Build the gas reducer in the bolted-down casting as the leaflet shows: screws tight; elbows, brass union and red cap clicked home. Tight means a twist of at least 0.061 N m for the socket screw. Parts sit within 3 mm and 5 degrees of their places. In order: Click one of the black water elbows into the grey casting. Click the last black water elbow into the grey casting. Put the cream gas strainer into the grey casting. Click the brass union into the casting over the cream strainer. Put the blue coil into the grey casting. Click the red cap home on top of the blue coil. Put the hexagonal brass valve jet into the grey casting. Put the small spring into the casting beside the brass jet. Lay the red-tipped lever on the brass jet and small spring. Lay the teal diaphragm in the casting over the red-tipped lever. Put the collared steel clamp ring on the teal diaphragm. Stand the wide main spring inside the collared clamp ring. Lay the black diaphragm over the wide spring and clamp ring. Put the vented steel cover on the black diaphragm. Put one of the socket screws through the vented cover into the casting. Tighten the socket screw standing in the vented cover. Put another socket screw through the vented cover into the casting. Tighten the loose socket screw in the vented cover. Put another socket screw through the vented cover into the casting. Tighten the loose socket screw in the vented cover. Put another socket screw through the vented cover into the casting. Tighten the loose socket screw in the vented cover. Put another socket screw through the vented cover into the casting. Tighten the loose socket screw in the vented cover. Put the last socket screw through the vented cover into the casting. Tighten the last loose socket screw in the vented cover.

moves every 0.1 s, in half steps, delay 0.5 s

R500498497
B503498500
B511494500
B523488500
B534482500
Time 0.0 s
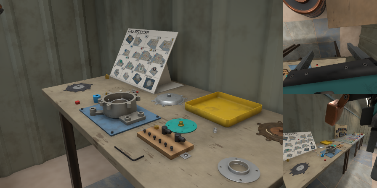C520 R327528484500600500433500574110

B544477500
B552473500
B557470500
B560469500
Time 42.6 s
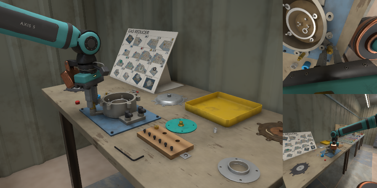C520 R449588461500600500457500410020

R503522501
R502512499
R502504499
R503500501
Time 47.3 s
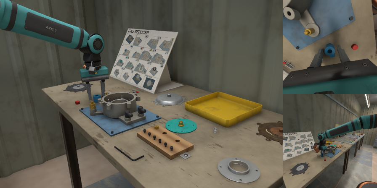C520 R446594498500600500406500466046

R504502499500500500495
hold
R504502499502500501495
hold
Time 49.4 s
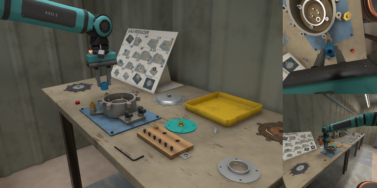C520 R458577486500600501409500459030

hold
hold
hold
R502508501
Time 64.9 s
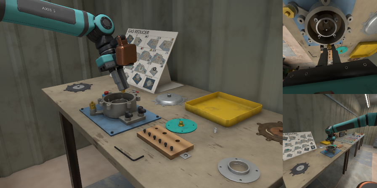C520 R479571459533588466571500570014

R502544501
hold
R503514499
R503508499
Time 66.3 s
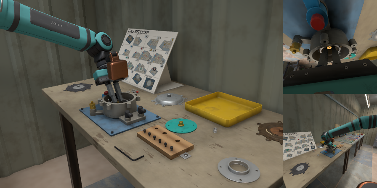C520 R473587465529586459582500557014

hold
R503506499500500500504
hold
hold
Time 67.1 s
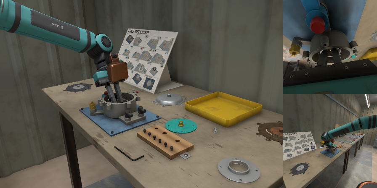C520 R473588465529586459582500557017

R522428489503500502500
R546426476508500506500
R584444453513502509500
R618468436518500513507
R643494419521500515500
R656514413525500517500
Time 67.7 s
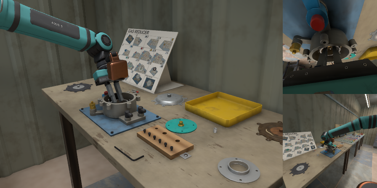C520 R473585465529586459582500557018

R660528409525500517500
R661534407525500517500
R663538408525500517500
R662540410525500517500
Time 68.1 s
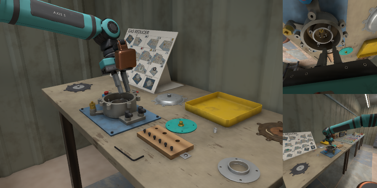C520 R483575460525590464582500557022

R662542410525500517500
R659542410523500516500
R651540415523500513500
R637536422521500512500
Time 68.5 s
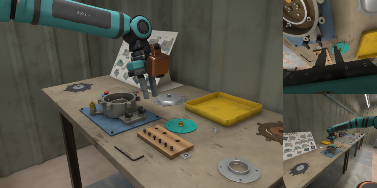C520 R503577448517595474582500557025

R607536440518500510500
R576534457512500508500
R542532478
R521526490
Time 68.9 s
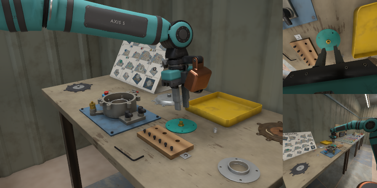C520 R531583432507599489582501557025

hold
hold
hold
hold
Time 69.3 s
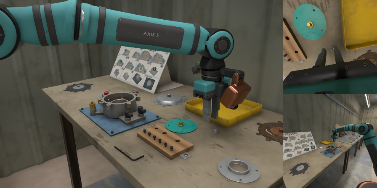C520 R550588422500600499582500557025

R499504502
hold
hold
hold
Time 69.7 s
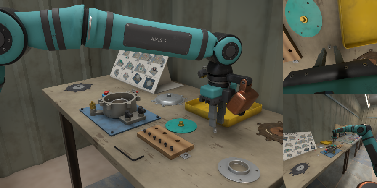C520 R552591420499600500582500557025

hold
hold
R499502504
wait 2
R499516504
R497528505
R497534505
R498528503
R501518503
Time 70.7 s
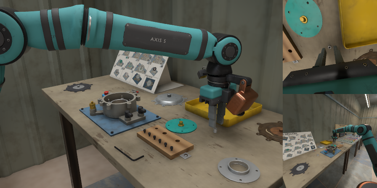C520 R552591420500600500582500557025

R502510501500500500497
hold
R501504503500500500497
hold
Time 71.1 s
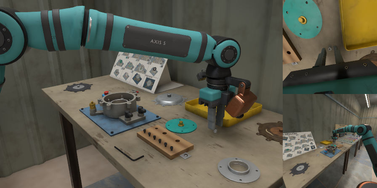C520 R552594421500600500582500557025

R501502503500500500497
hold
R502502501500500500497
hold
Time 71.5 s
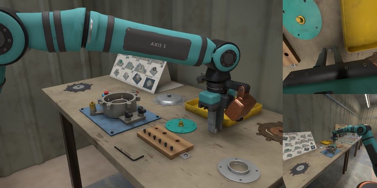C520 R552596421500600500582500557022

R501504503500500500497
hold
R501504503500500500497
hold
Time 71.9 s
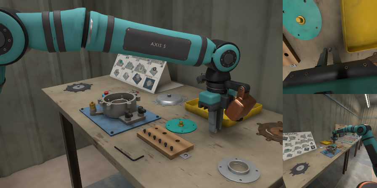C520 R552596421500600500582500557016

R498500503
R490482508
R473462518
R436448536
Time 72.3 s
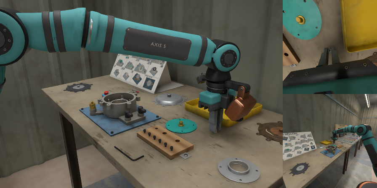C520 R552596421500600500582500557011

R398448556
R367452574
R351458582
R345462585
R341464587
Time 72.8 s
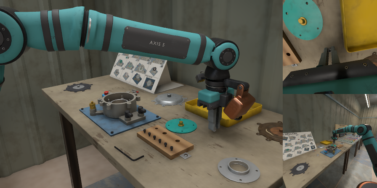C520 R550594421499600500582500557010

R341462587
R341462587
R341464587
R342470585
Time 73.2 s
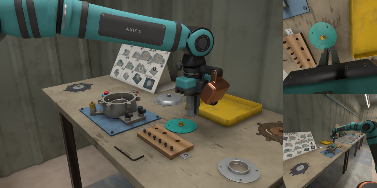C520 R533586431500600500582500557010

R352480581
R369494570
R402516554
R433540537
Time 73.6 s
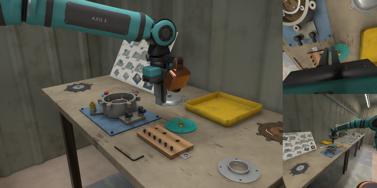C520 R508579444500600500582500557010

R464558521
R486566510
R495558504
R500542500
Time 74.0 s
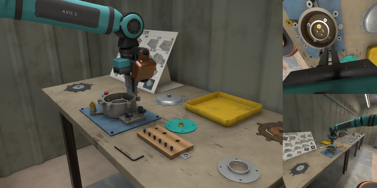C520 R485575457500600500582500557010

R502526501500500500500
hold
hold
hold
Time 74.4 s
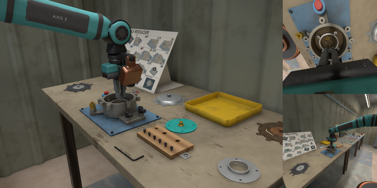C520 R476582461500600500582500557010

hold
hold
hold
hold
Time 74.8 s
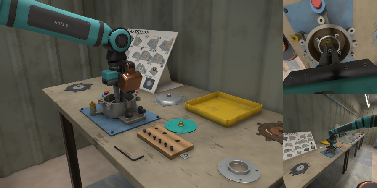C520 R476587461500600500582500557010

hold
R504504498
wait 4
R505504496
R507504493
hold
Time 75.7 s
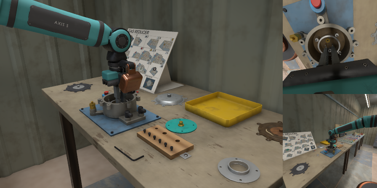C520 R476587461500600500582500557010

R505506496
R504512498
R503520499
R503522499
R503522499
R503518499
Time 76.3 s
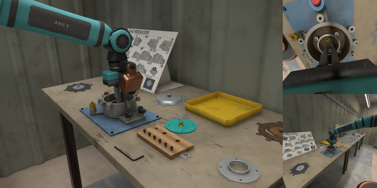C520 R476587461500600500582500557010

R503518499
hold
hold
hold
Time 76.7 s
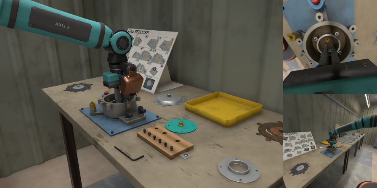C520 R476589460500600500582500557010

hold
R503504499500500500503
hold
R503502499
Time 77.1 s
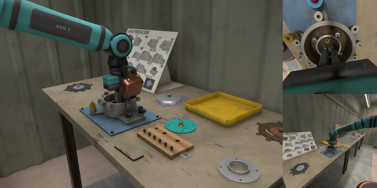C520 R476591460500600500582500557010

R503492499
R503478499
R501468503500498500500
R497464508500496500500
R489472519500494500500
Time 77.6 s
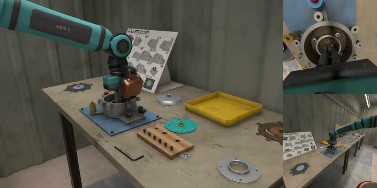C520 R476591460500600500582500557012

R482484529499492502497
R480496535500492500500
R481504533500492500497
R488512523
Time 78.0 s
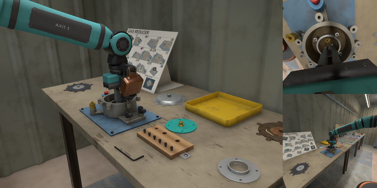C520 R476589461500600500582500557013

R493518512
R498522506
R500524503
R502524501
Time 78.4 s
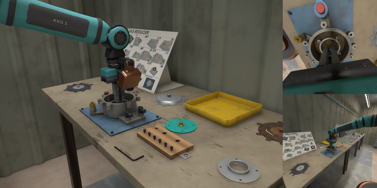C520 R474585464500600500580500560010

R503522500
R503518500
R503514500
hold
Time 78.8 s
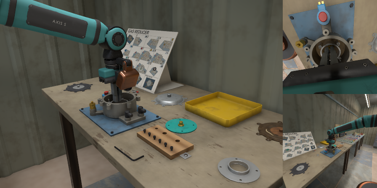C520 R472586467500600500579500562005

hold
R503508500500504500500
R503508500500508500500
R503508500500512500500
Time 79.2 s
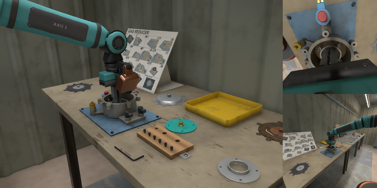C520 R472589467500600500579500562005

R503508500499516502500
R503508500499516502500
R502508501500514500500
R502508501500510500500
R502504501
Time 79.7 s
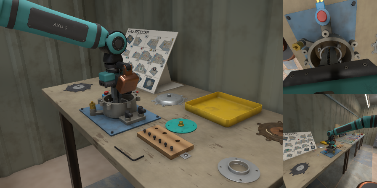C520 R472589467500600500580500560005

R503490499
R503474499
R503456499
R503446499
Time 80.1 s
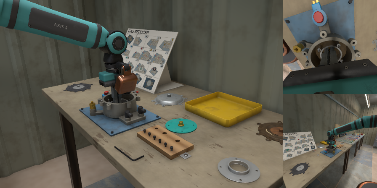C520 R472589467500600500584500554005

R502454501
R503466502
hold
R503494499
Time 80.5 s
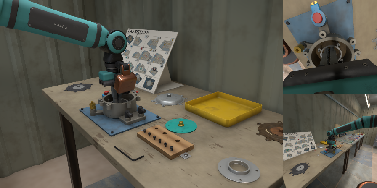C520 R472588467500600500585500552005

hold
hold
hold
hold
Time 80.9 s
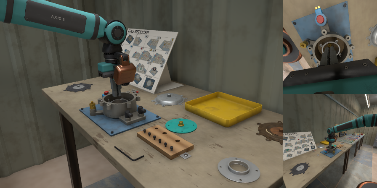C520 R472580467500600500585500552005

hold
R505496510
R509492524500498500500
R519496558500494500500
R526506591500490500500
R537520626500486500500
R542532653500484500512
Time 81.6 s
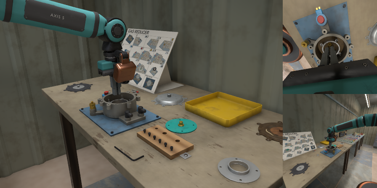C520 R472579467500600500585500552005

R546542665500484500500
R547550670502482501500
R545552665502484501500
R543552654502484501500
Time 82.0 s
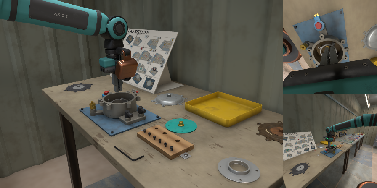C520 R474578473500600500584500554005

R537544630502486501500
R528536600
R518526564501494498500
R513520536501496499500
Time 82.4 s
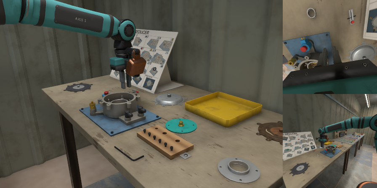C520 R480583498500600499579500561017

R506514517
hold
hold
hold
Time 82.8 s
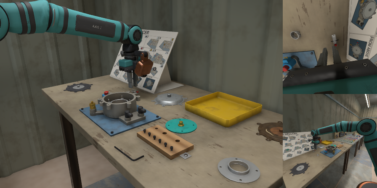C520 R486590519500600499574501567017

hold
hold
hold
R503516500
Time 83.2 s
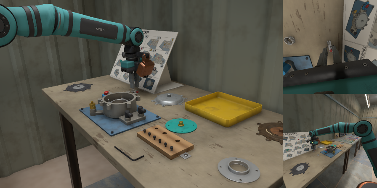C520 R487592524500600500573500568017

R501526501
R501532501
R501526501
R501518501
R503510500500500500497
hold
R503504500500500500497
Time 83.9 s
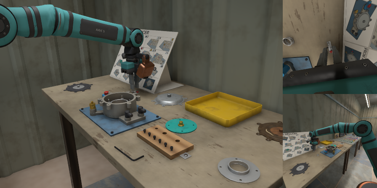C520 R487594524500600500573500568017

hold
R503504500500500500497
hold
R503504500499500501497
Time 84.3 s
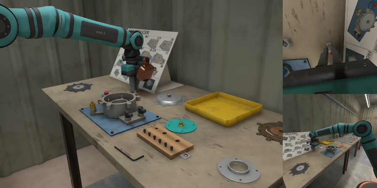C520 R487596524500600500573500568014

hold
R501500499
R500488492501488501500
R498474482501474501500
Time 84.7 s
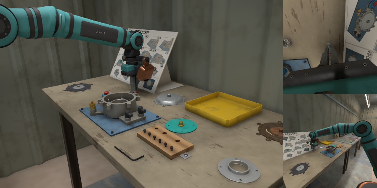C520 R487596524501600500573500568006

R495464465501450501506
R492464449500428500500
R491468437500412500500
R489470432500404500500
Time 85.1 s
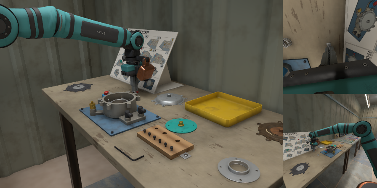C520 R487596524500600499573500568003

R488472430500402500500
R489472430500400500500
R488472429500400500500
R490472429500400500500
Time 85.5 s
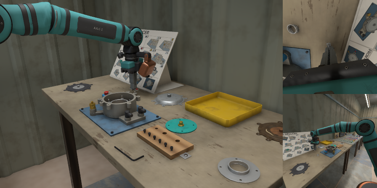C520 R486591519500600500552500585003

R487472429500400500500
R488472431500400500500
R488474429500400500500
R490476429499400502500
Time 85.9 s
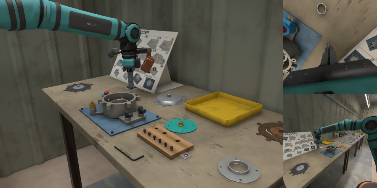C520 R483586508500600500502500600003

R490484428499400502500
R488490431499400502500
R489496430500400500500
R487500429500400500500
